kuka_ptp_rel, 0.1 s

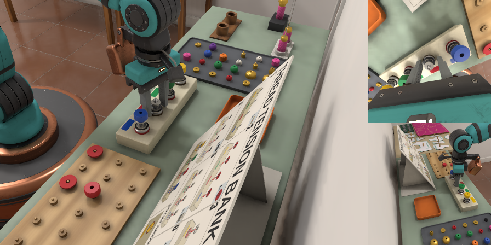R joints -15 2 109 0 69 -166, 639 150 53, 0 0 -100, 2 -100 0, 39. Camera 1079 -226 536, -50 54 -68, 72 70 2

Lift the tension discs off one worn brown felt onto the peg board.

; hold
